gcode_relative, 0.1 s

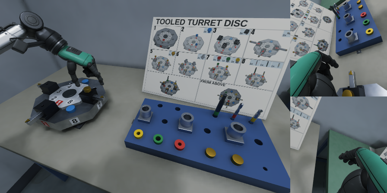R 373 -400 306, 0 1 -100, 90 -43 0, 96, tips 15 -12 123, 21 106 124, 4 106 125, -13 107 122, -28 104 102. L 464 357 129, 0 0 -100, -33 94 0, 54, tips 15 1 124, 15 -93 126, 6 -44 74, -10 -40 66, -22 -39 59. Base. Head 17 32. Camera 154 27 383, 72 25 -65, 29 -96 -5

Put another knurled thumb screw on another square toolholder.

T2 G91 G1 X-4.5 Y-25.8 Z-2.2 A0.0 B0.0 C2.7 S39.9
T2 M100 (thumb) 0.0 -4.9 0.2
T2 M100 (index) 0.2 5.9 -0.1
